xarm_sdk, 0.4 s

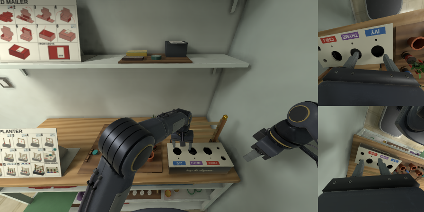R 274 -359 332, 15 7 -99, -43 90 0, 41. L 418 -138 173, -3 -11 -99, 25 96 -11, 75. Base. Camera 59 -3 721, 81 -1 -59, -1 -100 0
right.set_servo_cartesian([274.1, -358.7, 332.1, 180.0, 9.7, -154.6])
right.set_gripper_position(321)
left.set_servo_cartesian([417.6, -138.0, 172.7, -173.6, -0.1, 165.3])
left.set_gripper_position(582)
base.move(0.0, 0.0, 0.0)

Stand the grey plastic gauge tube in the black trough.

right.set_servo_cartesian([274.1, -358.6, 332.3, 180.1, 9.6, -154.5])
left.set_servo_cartesian([412.4, -22.5, 173.0, -168.3, 3.8, 155.2])
left.set_gripper_position(335)
